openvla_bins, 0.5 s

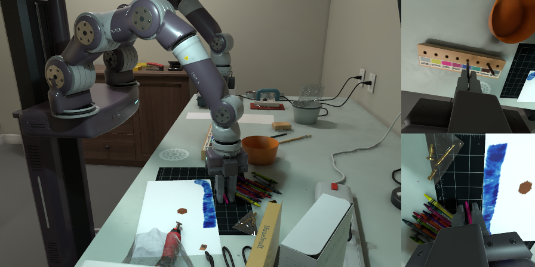R 63 158 817, 1 94 34, -98 7 -17, 18. L 69 -80 1113, 1 94 34, -13 34 -93, 7. Base. Camera 442, -1 -94 -34

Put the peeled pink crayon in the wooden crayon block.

127 114 130 128 128 128 65 128 128 128 128 128 128 18 128 128 128
